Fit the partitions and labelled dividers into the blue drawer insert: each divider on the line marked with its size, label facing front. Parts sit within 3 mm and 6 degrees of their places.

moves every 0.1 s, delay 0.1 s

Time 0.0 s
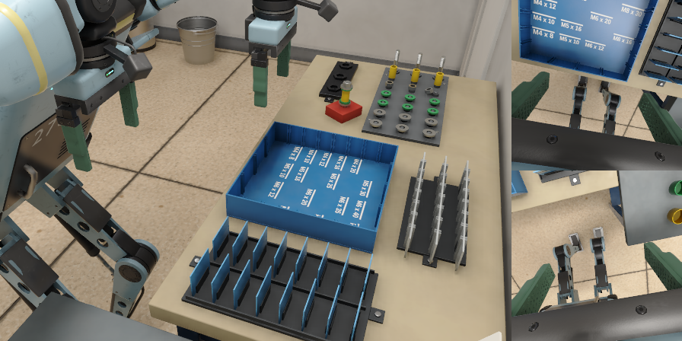C537 R448600396501600500466500406110e415559327 L507600441500600499466499406110e500557517

hold
B500503500
B500509500
B500517500
B500524500
B500528500
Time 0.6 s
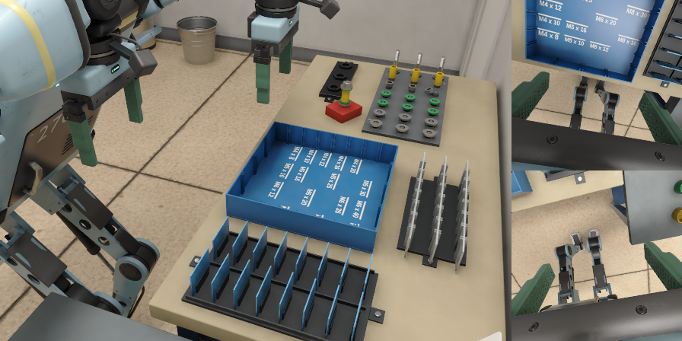C537 R450600402501600501466501406110e417559333 L510600446500600499466500406110e502557523

B500529500
B500526500
B500520500
B500513500
hold
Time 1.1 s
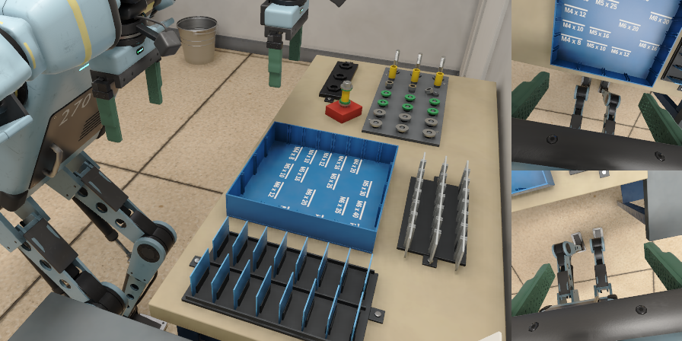C537 R455600415501600500466500406110e422559345 L514600459500600499466499406110e506557535

B502503500
B506507500
B511513500
B516518500
B520523500
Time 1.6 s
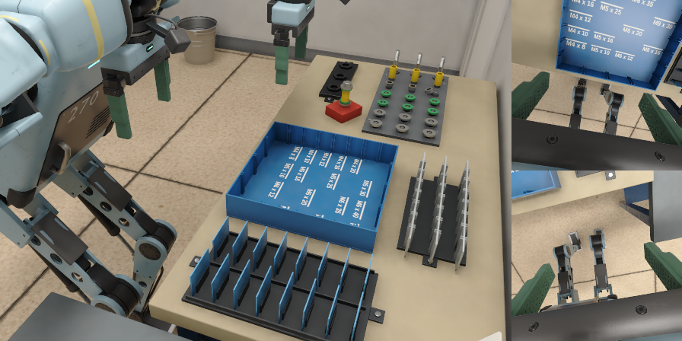C537 R460600418501600500466501406110e428559349 L520600462500600499466499406110e512557538

B523527500
B525530500
B527533500
B529535500
B531536500
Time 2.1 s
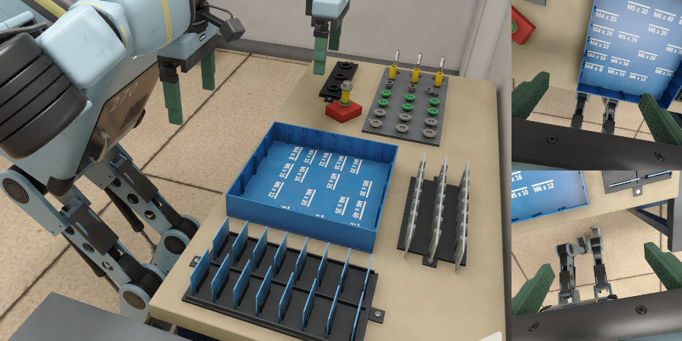C537 R479600429501600500466501406110e447559360 L539600473500600499466499406110e531557549

B531536500
B530535500
B529534500
B528533500
B526530500
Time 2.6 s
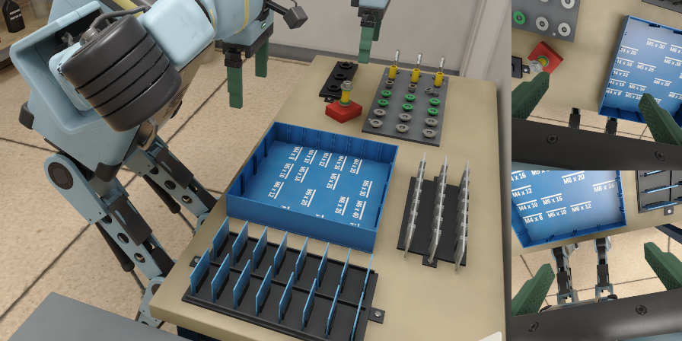C537 R502600441501600500466501406110e469559372 L561600485500600499466499406110e554557562

B523527500
B519523500
B515519500
B512514500
B508508500
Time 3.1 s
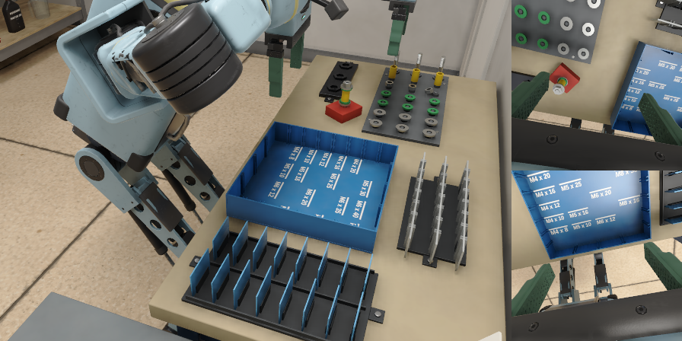C537 R515600449500600500466500406110e483559380 L575600493500600499466499406110e567557570

B503503500
hold
hold
hold
hold
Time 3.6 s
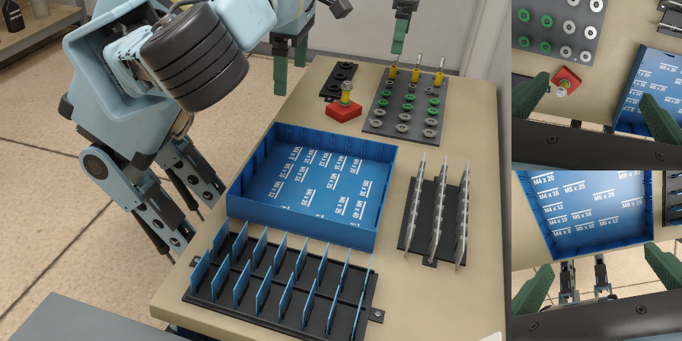C537 R516600449501600500466501406110e483559380 L576600494500600499466499406110e568557570

hold
hold
hold
R505503499500503500460 L500500510
R511506497500508500460 L499500522
R517510495500513500460 L499500537
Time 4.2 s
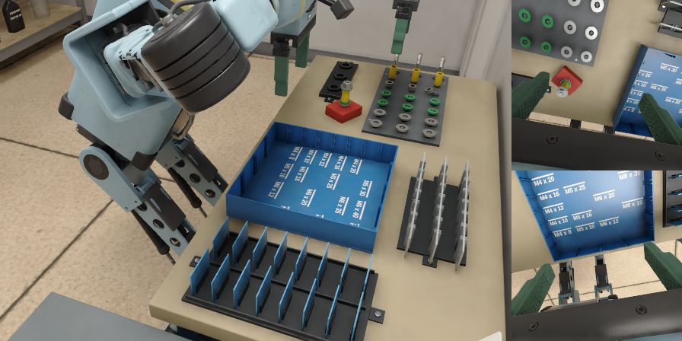C537 R517600449501600500465501406103e484560380 L576600495500600499466499406110e568557572

R522513493500517500460 L498500548
R525514493500518500460 L497500553e491506550
R526515493500519500466 L497500554e487506550
R526515492499519500500 L498500554501500501500e485509547
R526515492499519500500 L498500552e483511545
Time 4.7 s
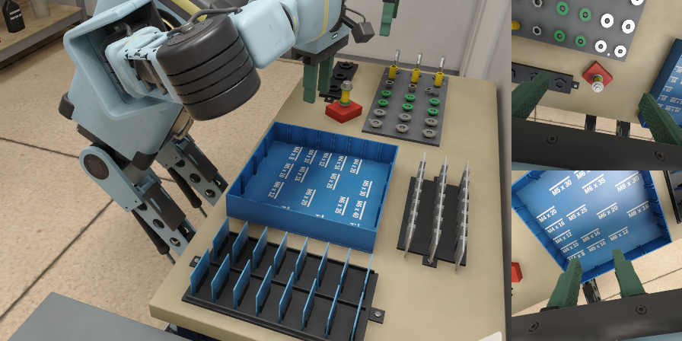C537 R531608445500600501435501424026e488563381 L575600523501600499466499406110e562562601

R526514492500519499500 L498500540
R526514492500519499500 L499500527
R525515492500518500500e509503505 L500500513
R525515492500519500500
R526514492500519499500
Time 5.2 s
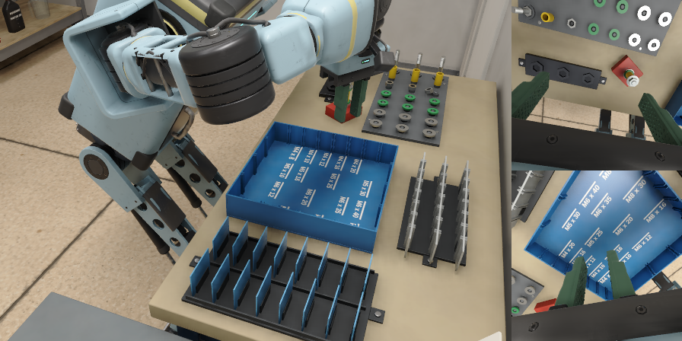C537 R543615441500600500414500449026e493566383 L574600540500600500466500406110e557566612

R526515492500519500500
R525515492500518500500
R526515492499518499500
R526515492499519499500
R526514492500519500500
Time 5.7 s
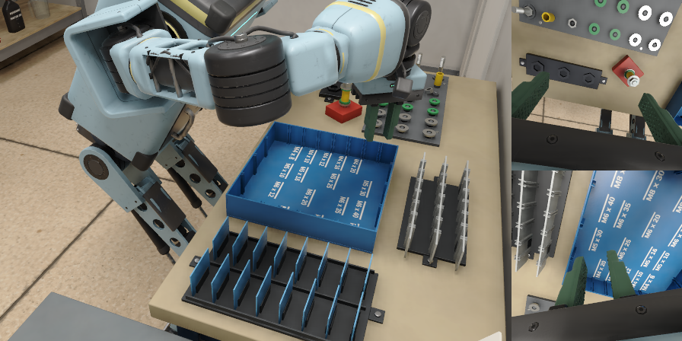C537 R559624437500600500401500486026e501570387 L574600539500600500466500406110e558566612

R525514493500519500500e513504510
R525516493500519500500e513503511
R526523492500518499500e514511510
R524530492499517499500e515516510
R519526494499514500500
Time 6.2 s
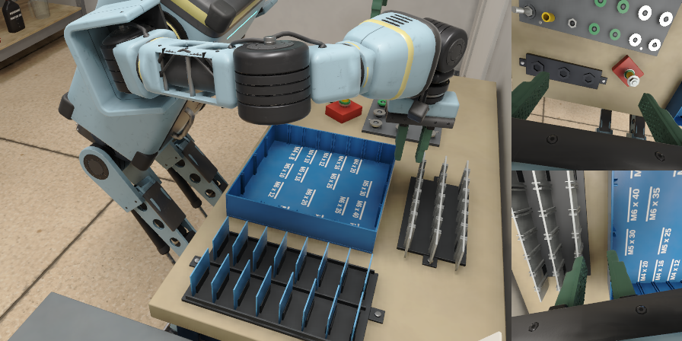C537 R574635433500600500403500522026e508575393 L574600540500600500466500406110e558565612

R513517496500510499500
R506508499500505499500
hold
R500500500
hold
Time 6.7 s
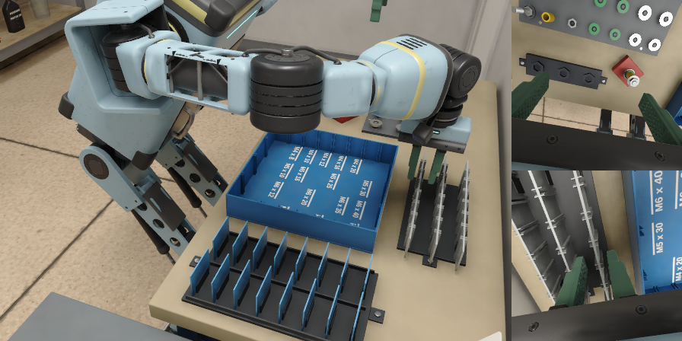C537 R578641431500600500406500535026e510578395 L574600539500600500466500406110e558565612

R500501500
R500508500
R500516500
R500518500
R501515500
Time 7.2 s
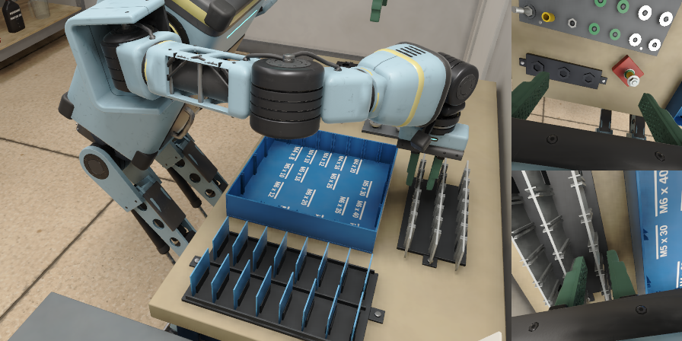C537 R578647431500600500406500534026e511580395 L574600539500600500466500406110e558565612

R500510500
R499506500
hold
hold
R501500500500500500474
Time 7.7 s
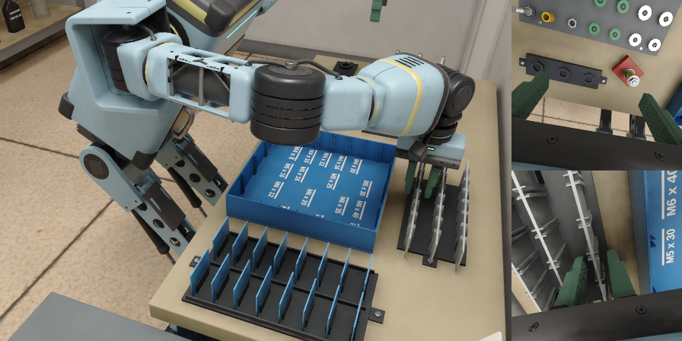C537 R578650431500600500406500534026e511582395 L574600539500600500466500406110e558565612

hold
R500500500
hold
R500498500
R500490500
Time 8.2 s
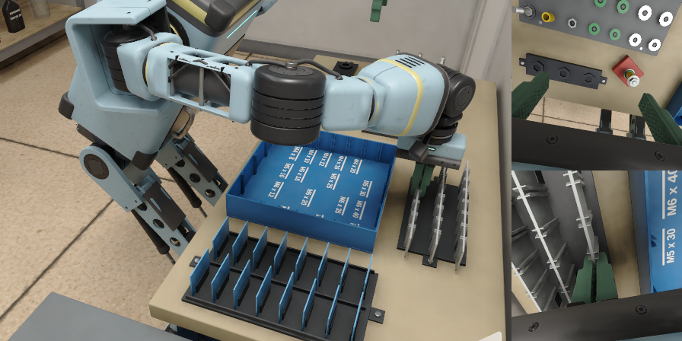C537 R578650431500600500406500534002e511582395 L574600539500600500466500406110e558565612

R500480500
R499467500
R498459502500498500500
R494466505500493500500
R488481508500488500500e495486498
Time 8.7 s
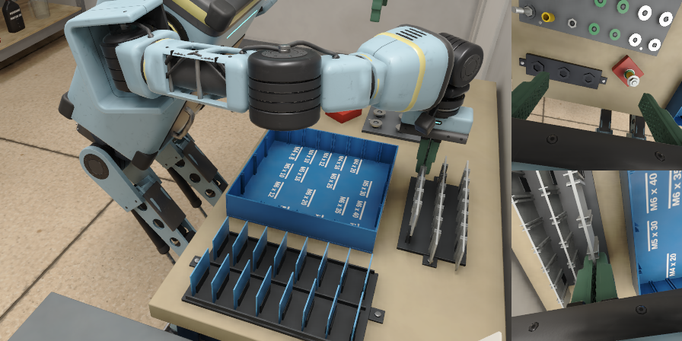C537 R577633432500600500405500530002e509575395 L574600539500600500466500406110e558565612

R485492510500485501500
R483497512500483501500
R482499513500482500500
R482500512500482500500
R482500512500482500500
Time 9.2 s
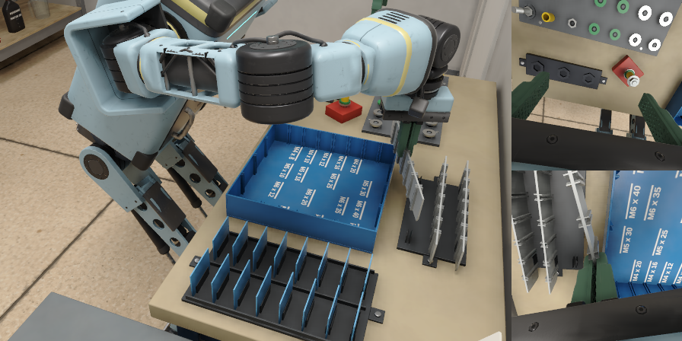C537 R568631438500600500400500498002e506572392 L574600539500600500466500406110e558565612

R482500513500482501500
R482500513501482501500
R482500512501482500500
R482499512500482500500
R482499512500482500500
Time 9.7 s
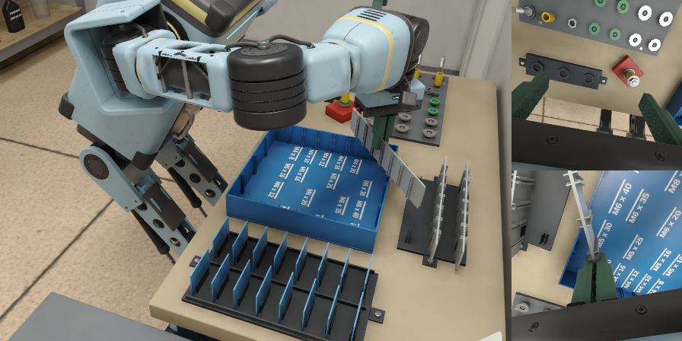C537 R558631445500600500407500464002e504573390 L574600539500600500466500406110e558565612

R483500512500482500500
R483500513500482501500e499497500
R482499513500482501500e499497500
R482499513500482500500e500498501
R482500512500482500500e499499499
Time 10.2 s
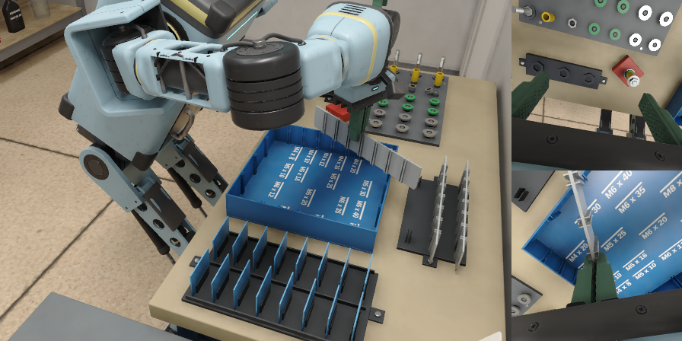C537 R549631451500600500423500437002e503572389 L574600539500600500466500406110e558566612

R482500512500482500500e500500500
R483500512500482500500e501500501
R483500513500482500500e502500502
R482504513500482501500e503502502
R483508512500483501500e503503501
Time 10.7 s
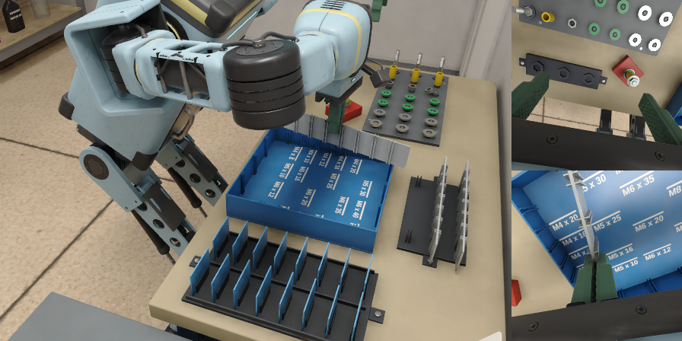C537 R538632459500600500452500412002e504572390 L574600539500600500466500406110e558566612

R487507509500487500500
R491505506500491500500
hold
hold
R500499500
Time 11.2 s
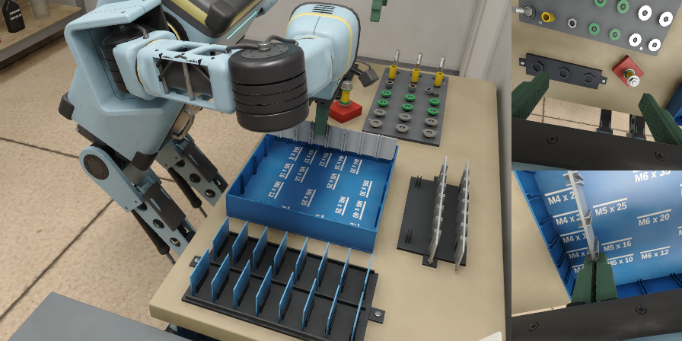C537 R534635462500600500465500406002e505573390 L574600539500600500466500406110e558565612

hold
R500500500
R500503500500500499500
R499507500
R499510500
R500514500
R500519500
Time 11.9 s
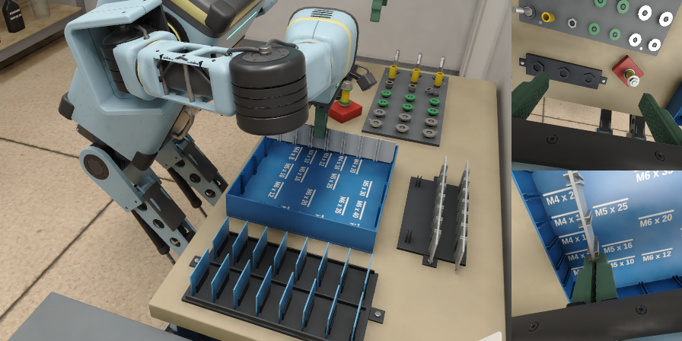C537 R533638462501600500465500406002e505576390 L574600539500600500466500406110e558565612

R500522500
R500520500
R500516500
R500511500
R500507500e500500499
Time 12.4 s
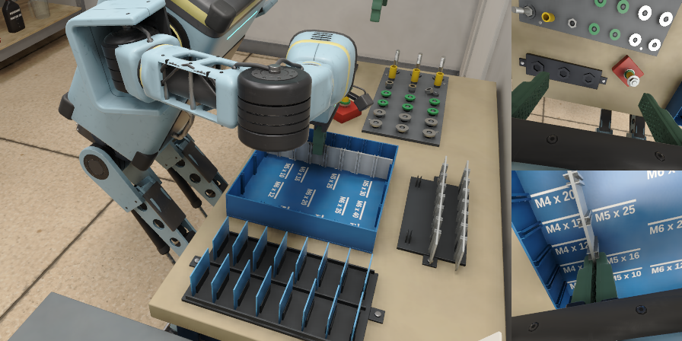C537 R534649462501600500465500406002e507582390 L574600539500600500466500406110e558565612

hold
hold
hold
R500501500500500500524
hold
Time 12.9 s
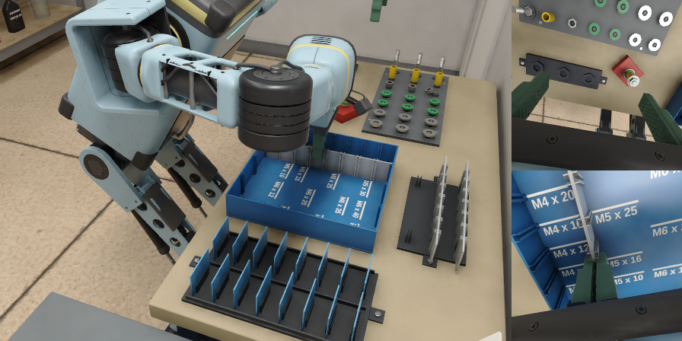C537 R534650462501600500465500406002e507581390 L574600539500600500466500406110e558565612

R500500500
hold
R500495500
R500487500
R501479499500501500500
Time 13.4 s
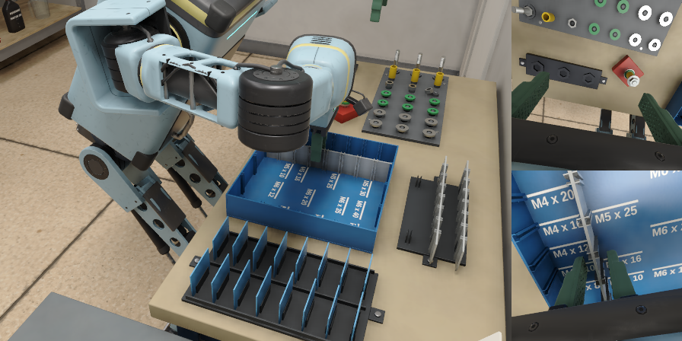C537 R534648462501600500465500406026e506580390 L574600539500600500466500406110e558565612

R503474498500503500500
R508477495500507500500
R515488491500512500500
R519497488500515500500
R521500486500517500500
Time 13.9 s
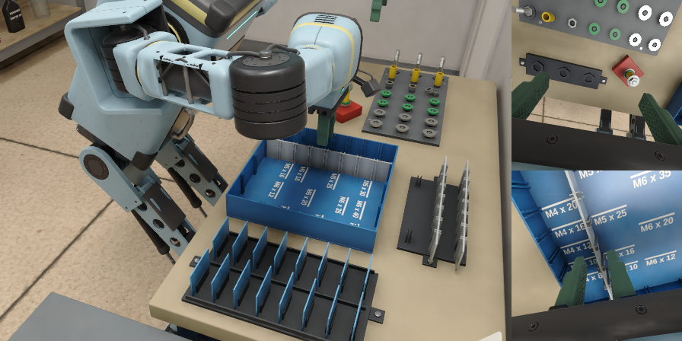C537 R538638459501600500453501412026e504576389 L574600539500600500466500406110e558565612

R521500486500518500500e499497500
R521500486500518500500
R522500487500518500500
R521501486500518500500
R521500486500517500500
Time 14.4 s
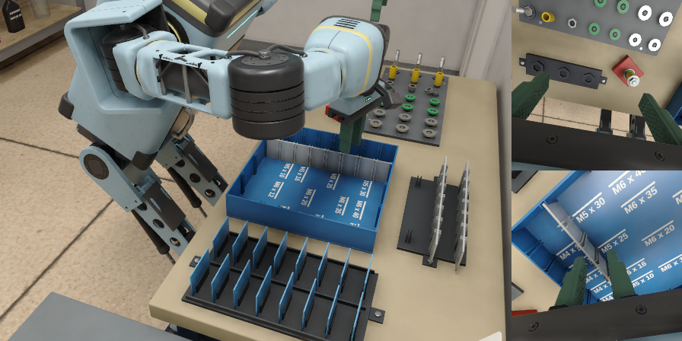C537 R550638451500600500426500433026e504576389 L574600539500600500466500406110e558565612

R521500487500517500500
R521500487500518500500
R521500486500518500500
R521500487500517499500
R521500487500517499500
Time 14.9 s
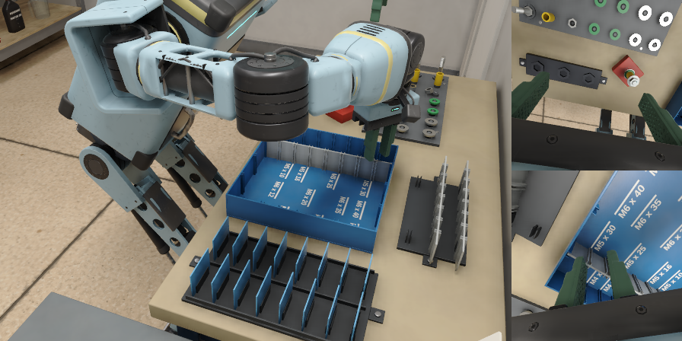C537 R562638444500600501408500461026e506577391 L574600539500600500466500406110e558565612

R521500487500518500500
R521499486499518500500e506497508
R522499487499517500500
R522499487500517499500
R521501486500518500500
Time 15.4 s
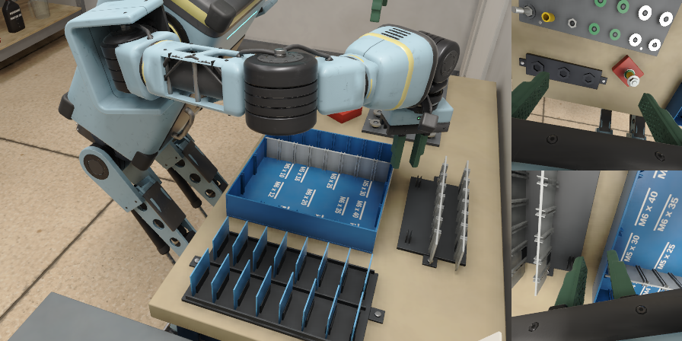C537 R574638437500600500400500494026e510577394 L574600539500600500466500406110e558565612

R521500486500518500500
R521503487500517499500
R521508487499517499500
R518510489499515500500
R513507492500511500500
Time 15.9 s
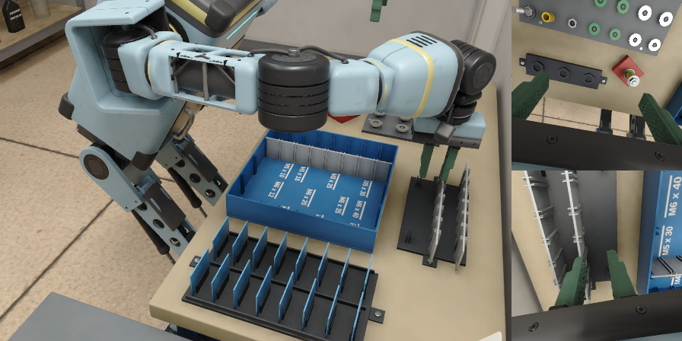C537 R585641429500600500404500527026e515580400 L574600539500600500466500406110e558565612

R507503495500506500500
hold
hold
R500500500500500499500
hold
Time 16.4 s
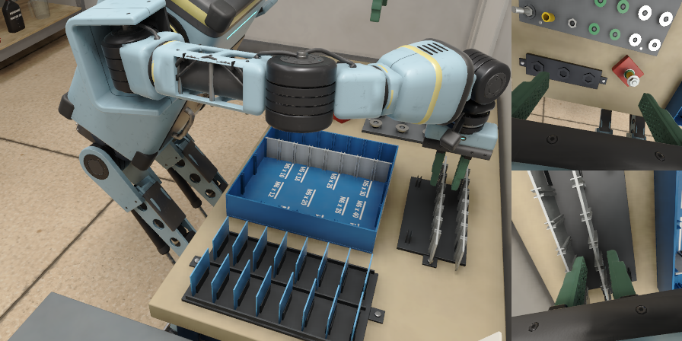C537 R588642428500600500406500535026e516581401 L574600539500600500466500406110e558565612

R500500500
R500504500
R501510500
R501515500
R500515500
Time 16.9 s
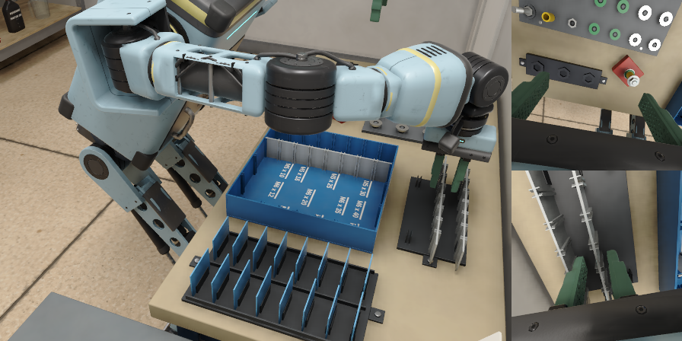C537 R588645428500600500406500535026e516583401 L574600539500600500466500406110e558565612

R500512500
R500508500
hold
hold
R500500500500500500474
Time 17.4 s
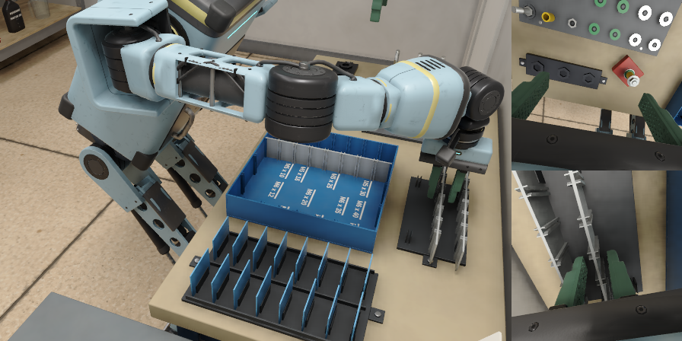C537 R588649428500600500406500535026e516585401 L574600539500600500466500406110e558565612

hold
hold
hold
R500498500
R500491500
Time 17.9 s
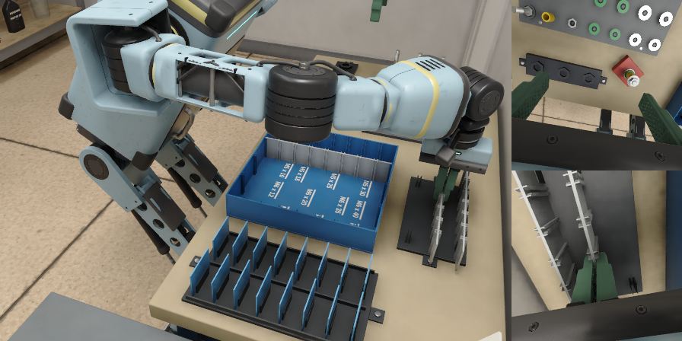C537 R588649428500600500406500535002e516585401 L574600539500600500466500406110e558565612

R500480500
R499467501500499500500
R497459501500498500500e497476500
R491467503500493500500
R485481505500488500500
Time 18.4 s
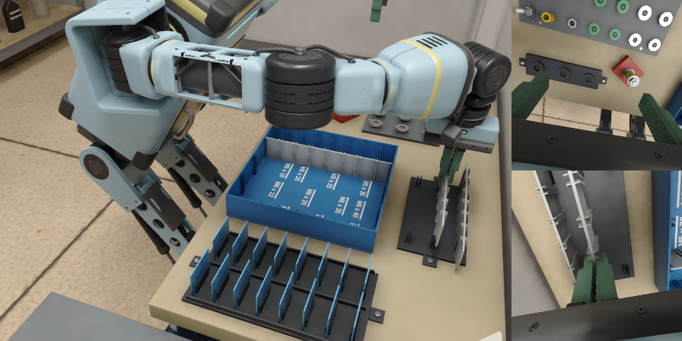C537 R587634428501600500405501532002e514576400 L574600539500600500466500406110e558565612

R480493506500485501500
R477497506500483501500
R475499507500482500500
R475499508500482500500
R476500508500482500500
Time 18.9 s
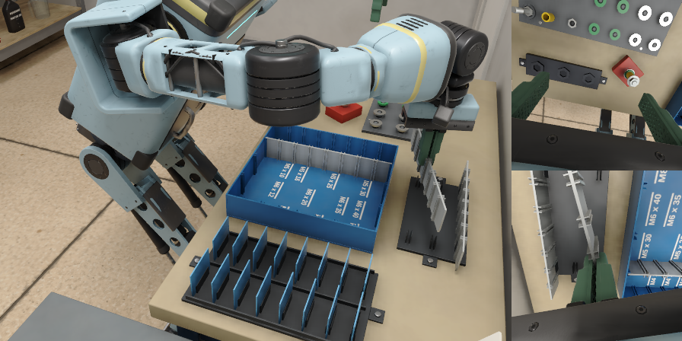C537 R575631431501600500400501501002e507574392 L574600539500600500466500406110e558565612

R476500507501482501500
R476500507501482501500
R475500508500482500500
R475500508500482500500
R476500508500482500500
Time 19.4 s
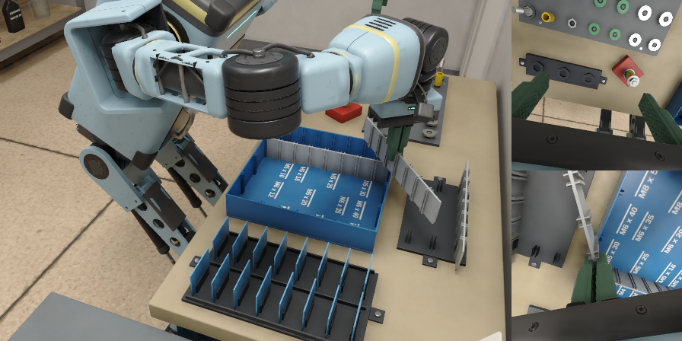C537 R562631436501600500406501467002e500575386 L574600539500600500466500406110e558565612

R476500507500482501500e490497493
R476500507500482501500
R476499508500482500500
R476499508500482500500
R475500507500482500500
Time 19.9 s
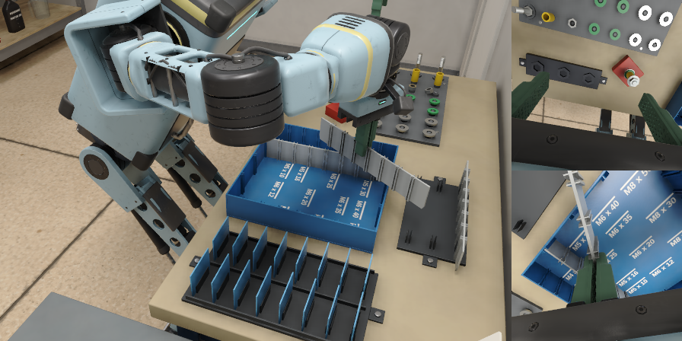C537 R548631440501600500423501436002e495574382 L574600539500600500466500406110e558565612

R475500507500482500500
R476500507500482501500
R476501508500482501500e492497495
R476505508500482500500
R477508507500484500500
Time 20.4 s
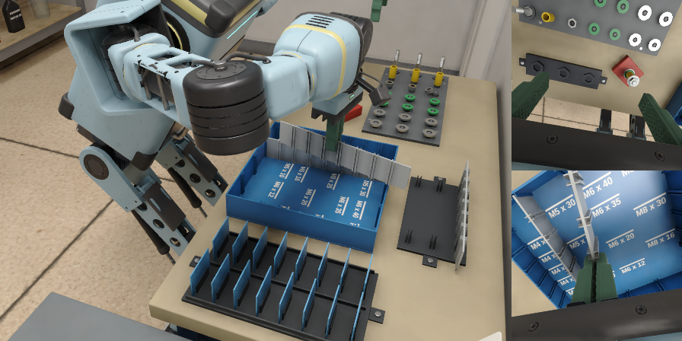C537 R535632444501600500450500414002e491574379 L574600539500600500466500406110e558565612

R482507505501487500500
R489504503501491500500
R495501502
R498500501
hold
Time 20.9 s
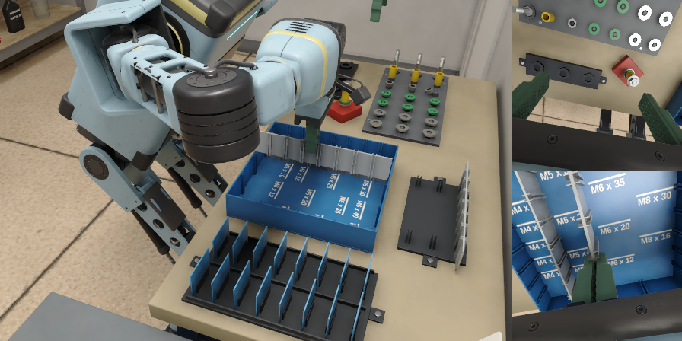C537 R528635446501600501465501406002e489576378 L574600539500600500466500406110e558565612

hold
R501502500499500500500
R501506500
R500510500
R500514500500500499500
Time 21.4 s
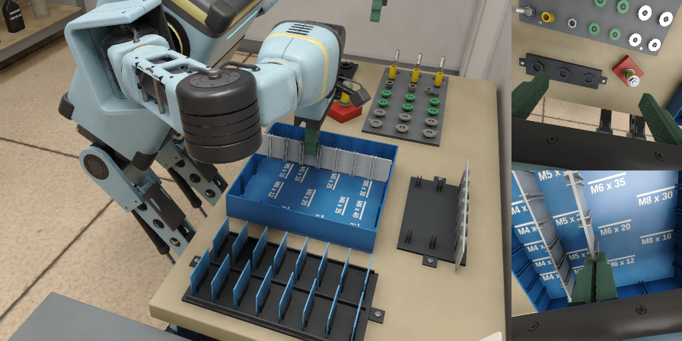C537 R528637446501600500465500406002e490577378 L574600539500600500466500406110e558565612

R500519500
R500522500
R500520500
R500516500e502504501
R500511500e501502500
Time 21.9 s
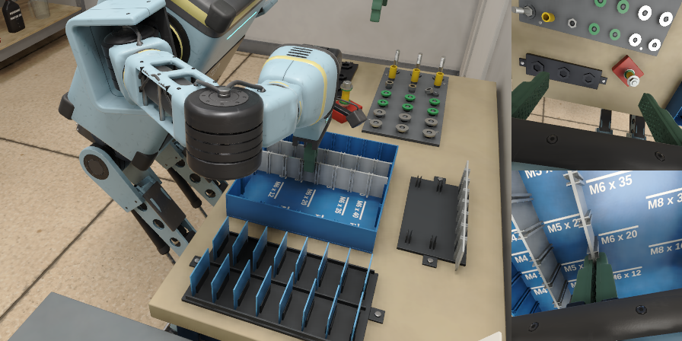C537 R528648446501600500465501406002e491582378 L574600539500600500466500406110e558565612

R500506500
R500502500
hold
hold
R500501500500500500524
hold
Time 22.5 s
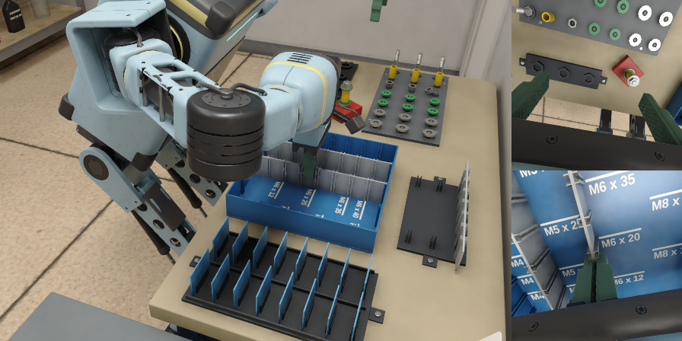C537 R528650446501600500465501406002e491583378 L574600539500600500466500406110e558566612

hold
hold
R500498500
R500491500
R500483500
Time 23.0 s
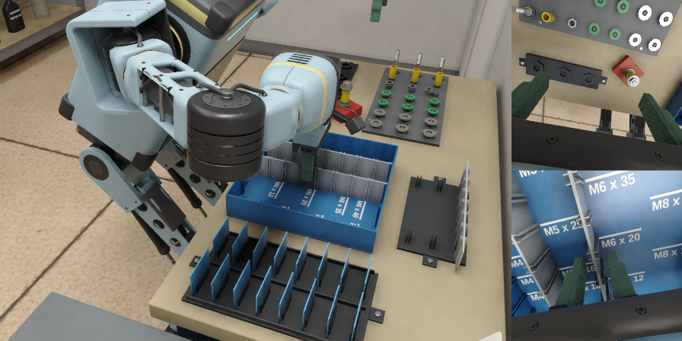C537 R528649446501600500465501406026e491583378 L574600539500600500466500406110e558566612

R503476499500502500500
R507474498500504500500
R515482495500509500500
R522493493500514501500
R526499492500517500500e508496506
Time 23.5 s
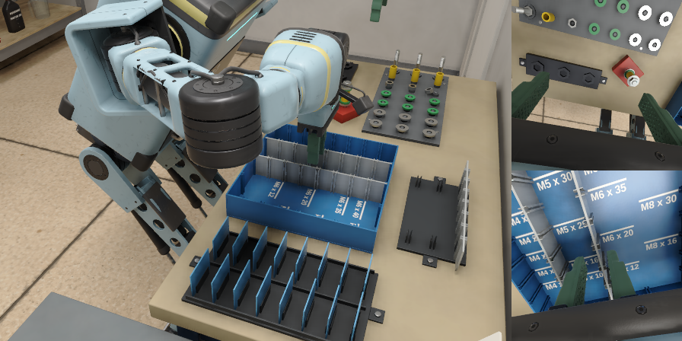C537 R532638444501600500456501410026e491578379 L574600539500600500466500406110e558566612

R527501492500518500500
R528500491500518500500
R527500491500517500500
R527500491500517500500
R528500491500518500500
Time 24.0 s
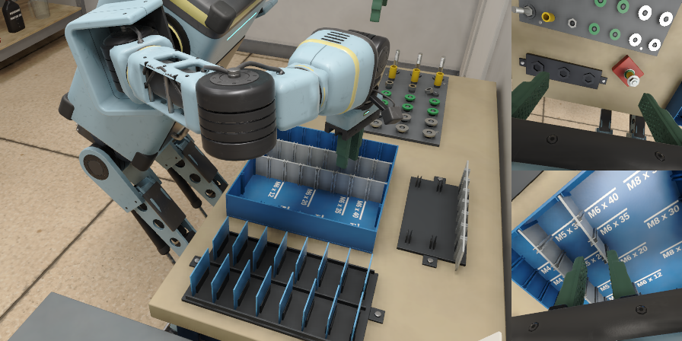C537 R548638439500600500429500430026e496578382 L574600539500600500466500406110e558566612

R528500492499518499500
R527500492499517499500
R527500491500517500500e511499509
R527500491500517500500e512499510
R528500491500518499500e512499511
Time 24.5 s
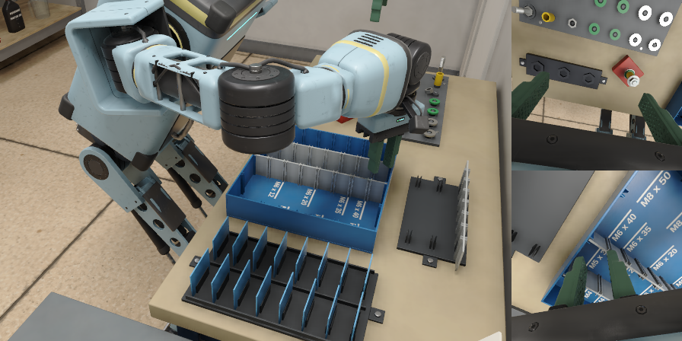C537 R563638435500600500409500458026e503578387 L574600539500600500466500406110e558565612

R528500491500518499500
R528499492500517500500
R527500492500517500500
R527500492500518500500
R527500491499518499500
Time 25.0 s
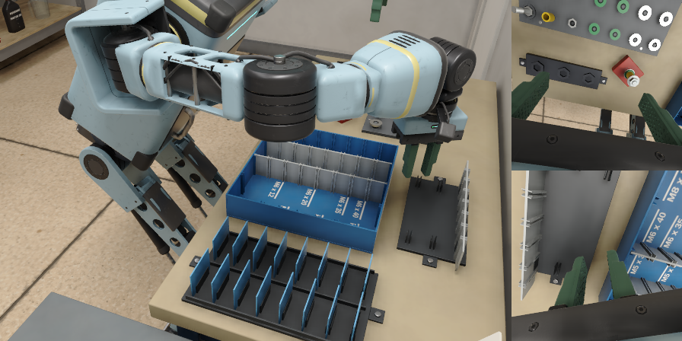C537 R578638430500600500400500490026e511579395 L574600539500600500466500406110e558565612

R527500491499517499500
R528500491500517500500
R528505492500517500500
R526510492499517499500
R520509494499513499500
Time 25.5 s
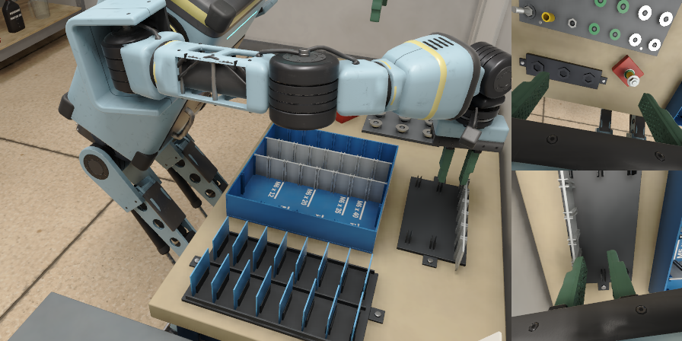C537 R593640426499600500403499523026e520583407 L574600539500600500466500406110e558565612

R513505496500508499500
R506503498500504500500
hold
hold
hold
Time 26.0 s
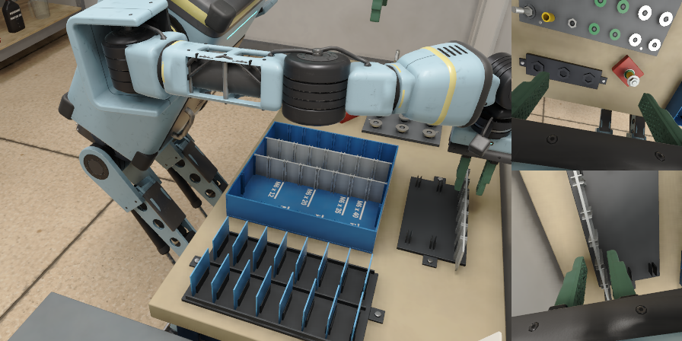C537 R598642424500600500406500534026e522584411 L574600539500600500466500406110e558565612

R500506499
R500514499
R500517500
R500515500
R500510500
